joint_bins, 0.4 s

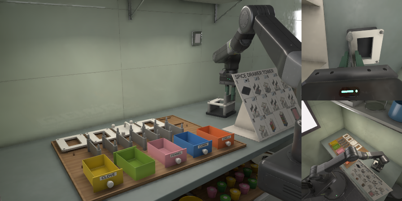R joints 30 68 40 0 72 49, 645 -408 101, 0 0 -100, 98 19 0, 20. Torso joints 515. Base. Camera -141 702 410, 79 -57 -24, -59 -80 -3

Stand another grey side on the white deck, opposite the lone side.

128 128 128 128 128 128 93 128 128 128 128
